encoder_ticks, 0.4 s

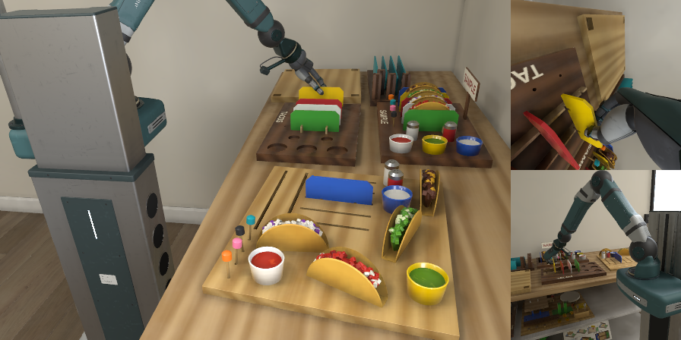R joints 56 29 112 -6 -67, 373 -509 92, -24 -64 -73, 97 -13 -20, 0, tips 16 38 125, 21 52 122, 5 52 120. Torso joints 618. Base. Camera -908 -586 495, 86 20 -46, 20 -98 -6
2685,2381,3320,1976,1289,0,16,38,125,21,52,122,5,52,120,618,0,0,2048

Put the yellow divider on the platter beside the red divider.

2685,2397,3323,1957,1289,0,16,53,119,20,45,119,5,45,116,618,0,0,2048
